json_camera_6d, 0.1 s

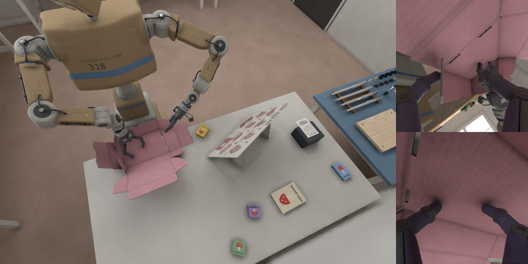R -337 104 1081, 30 67 68, 62 -68 39, 61, tips 0 -39 146, 0 38 146. L -174 -29 1108, -64 67 37, 1 49 -87, 62, tips 0 39 146, 0 -40 147. Base. Camera 1023, 2 -48 -88
{"right": {"position": [-0.337, 0.104, 1.081], "rotation": [-0.721, -0.306, 0.622, 0.624, -0.676, 0.391], "gripper": 0.061, "thumb": [0.000, -0.039, 0.146], "index": [0.000, 0.038, 0.146]}, "left": {"position": [-0.174, -0.029, 1.108], "rotation": [0.768, 0.555, 0.320, 0.010, 0.489, -0.872], "gripper": 0.062, "thumb": [0.000, 0.039, 0.146], "index": [0.000, -0.040, 0.147]}, "base": [0.000, 0.000, 0.000]}

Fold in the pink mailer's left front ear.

{"right": {"position": [-0.339, 0.108, 1.088], "rotation": [-0.723, -0.310, 0.617, 0.624, -0.678, 0.389], "gripper": 0.060, "thumb": [0.000, -0.039, 0.146], "index": [0.000, 0.038, 0.148]}, "left": {"position": [-0.187, -0.010, 1.082], "rotation": [0.772, 0.552, 0.315, 0.005, 0.490, -0.871], "gripper": 0.060, "thumb": [0.000, 0.039, 0.146], "index": [0.000, -0.037, 0.146]}, "base": [0.000, 0.000, 0.000]}
